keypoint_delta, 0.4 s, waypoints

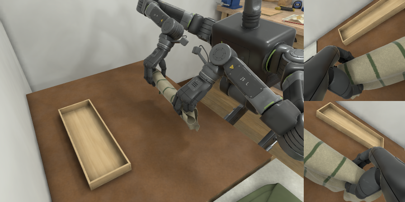R 6 490 781, 7 99 -12, -87 0 -50, 25, tips 16 22 124, 24 64 126, 7 60 126, -10 43 56, -22 42 51. L 101 491 595, -7 99 13, 86 -1 50, 30, tips 13 -18 124, 24 -67 125, 7 -59 125, -10 -43 56, -22 -42 51. Base. Camera 619, -2 60 80, 100 3 0

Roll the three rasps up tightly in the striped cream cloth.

R453495483478501486504499501t501519495i498487496m499487494r500500500l501499500 L455495484477501487503498502t503480496i498509498m500506497r500500500l501500501 B500500500
